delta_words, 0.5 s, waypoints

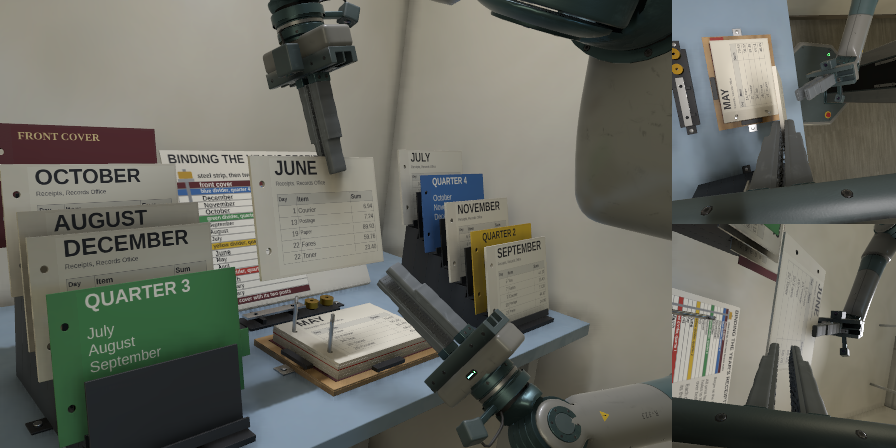R 97 224 721, -73 -53 44, 37 -84 -41, 14. L 4 86 761, 32 94 -10, 65 -30 -70, 4. Base. Camera 383, 2 21 98, 100 -10 0

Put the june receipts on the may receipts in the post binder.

R up 5 near 1 tipaway 1 tipleft 1 L right 42 down 22 away 73 tipnear 16 tipright 15 close 4 B500500500
